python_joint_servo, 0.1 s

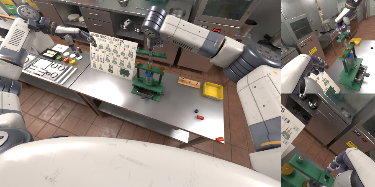R joints 84 11 -80 86 47 -91 77, 619 29 1128, 0 0 -100, 99 -11 0, 12, tips 15 28 124, 16 65 126, 6 45 63, -10 43 56, -22 42 51. L joints 55 58 -33 67 116 -88 -44, 567 375 1143, -15 -42 -90, -59 76 -26, 90, tips 15 6 124, 20 -99 125, 4 -99 125, -12 -99 121, -28 -99 105. Torso joints 806. Base. Head 9 58. Camera 118 11 1503, 52 8 -85, 16 -99 0
right.servo_j([1.470, 0.196, -1.388, 1.502, 0.824, -1.594, 1.344])
right.gripper.move(0.012)
right.move_thumb(0.015, 0.028, 0.124)
right.move_index(0.016, 0.065, 0.126)
right.move_middle(0.006, 0.045, 0.063)
right.move_ring(-0.010, 0.043, 0.056)
right.move_little(-0.022, 0.042, 0.051)
left.servo_j([0.954, 1.008, -0.577, 1.171, 2.030, -1.534, -0.771])
left.gripper.move(0.090)
left.move_thumb(0.015, 0.006, 0.124)
left.move_index(0.020, -0.099, 0.125)
left.move_middle(0.004, -0.099, 0.125)
left.move_ring(-0.012, -0.099, 0.121)
left.move_little(-0.028, -0.099, 0.105)
torso.move(0.806)
base.move(0.000, 0.000, 0.000)
head.move(0.156, 1.012)

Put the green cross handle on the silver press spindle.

right.servo_j([1.468, 0.197, -1.389, 1.503, 0.822, -1.593, 1.345])
right.gripper.move(0.000)
right.move_thumb(0.017, 0.048, 0.117)
right.move_index(0.019, 0.044, 0.119)
right.move_little(-0.021, 0.041, 0.051)
left.servo_j([0.954, 1.009, -0.577, 1.173, 2.031, -1.533, -0.770])
left.move_index(0.021, -0.100, 0.125)
head.move(0.155, 1.011)
